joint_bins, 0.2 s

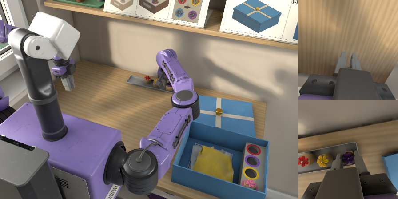R joints 96 15 79 51 -69 -81 61, 726 -127 36, 37 0 -93, 0 -100 0, 34. L joints 169 23 7 116 -5 -65 -57, 438 257 112, 1 -9 -100, -100 0 -1, 16. Torso joints 566. Base. Camera -329 -423 841, 72 28 -64, 37 -93 1

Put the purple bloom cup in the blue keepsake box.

131 131 129 134 129 124 132 77 128 128 128 128 128 128 128 43 128 128 128 128
